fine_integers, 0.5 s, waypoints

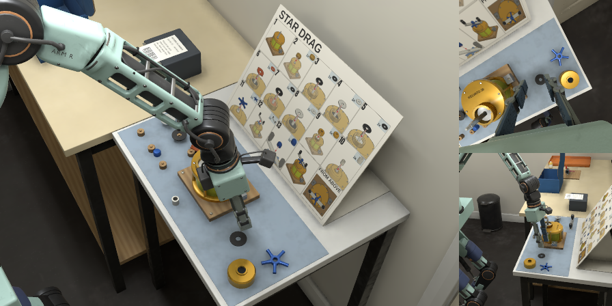R 543 -137 869, 20 -7 -98, -33 -94 -1, 45. Base. Camera 116 -679 1857, 38 52 -76, 81 -58 1
54258,-13668,86933,30502,-5161,3301,4470,0,0,0

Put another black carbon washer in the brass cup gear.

54040,-14573,80419,30732,-3008,4129,4470,-2,-12,1
